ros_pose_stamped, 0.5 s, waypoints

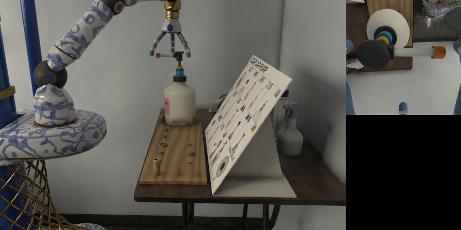R 471 333 317, -5 1 -100, -85 53 5, 142, tips 0 -91 141, 78 45 141, -78 45 141. Base. Camera 545 -1135 476, -5 96 -29, 100 4 -1
pose: {position: {x: 0.4710, y: 0.3333, z: 0.3168}, orientation: {x: 0.485, y: -0.874, z: -0.017, w: 0.019}}
gripper: {position: 0.1421}
thumb: {thumb_x: 0.0000, thumb_y: -0.0905, thumb_z: 0.1412}
index: {index_x: 0.0782, index_y: 0.0452, index_z: 0.1415}
middle: {middle_x: -0.0785, middle_y: 0.0451, middle_z: 0.1414}
base: {forward: 0.0000, left: 0.0000, turn_left: 0.000}

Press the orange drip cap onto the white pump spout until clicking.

pose: {position: {x: 0.4697, y: 0.3198, z: 0.3868}, orientation: {x: 0.482, y: -0.876, z: -0.015, w: 0.017}}
thumb: {thumb_x: 0.0000, thumb_y: -0.0914, thumb_z: 0.1419}
index: {index_x: 0.0792, index_y: 0.0456, index_z: 0.1415}
middle: {middle_x: -0.0778, middle_y: 0.0453, middle_z: 0.1422}
base: {forward: 0.0000, left: 0.0004, turn_left: 0.000}
